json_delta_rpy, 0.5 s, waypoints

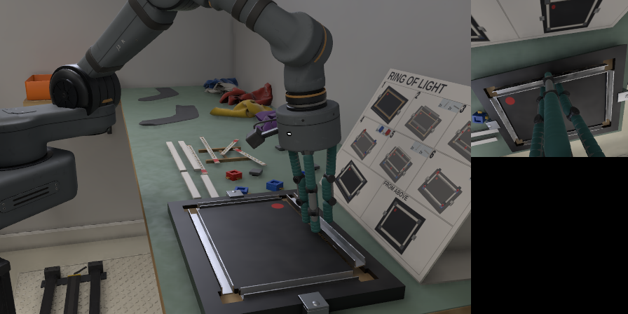R 275 -512 44, 10 -10 -99, -26 -96 7, 27. Base. Camera -425 -749 381, 83 47 -30, 50 -87 0

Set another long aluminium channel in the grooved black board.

{"arm": {"position": {"x": 0.1, "y": 0.2, "z": -5.0}, "rotation": {"roll": 3.4, "pitch": 2.6, "yaw": -0.1}, "grip": 0.15}}
